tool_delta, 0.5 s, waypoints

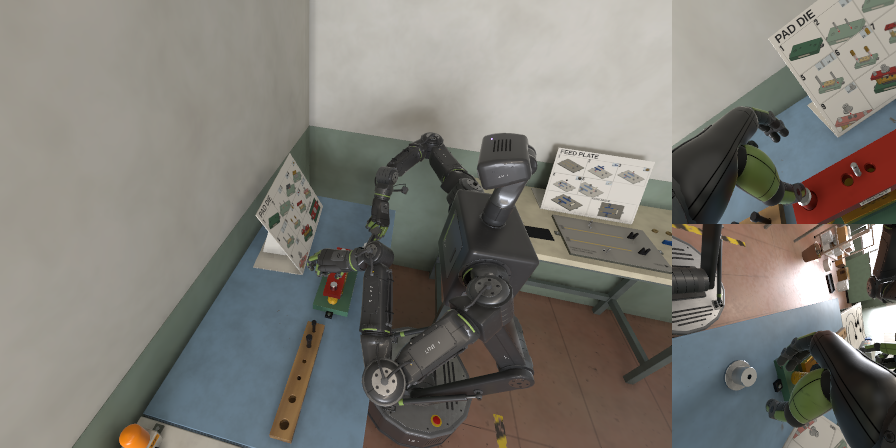R 181 798 873, -42 91 1, 26 13 -96, 46, tips 15 16 124, 24 77 125, 7 78 125, -10 40 66, -22 39 59. L 10 746 629, -21 96 18, 93 26 -25, 66, tips 15 -6 124, 24 -87 125, 6 -87 125, -10 -41 64, -22 -40 58. Base. Camera 1758, 4 66 75, 100 -6 0

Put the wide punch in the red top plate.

R500500500t500500500i500500500m500500500r500500499l500500499 L386495509500490515501t500500500i500500500m500500500r500500502l500501501 B500500500
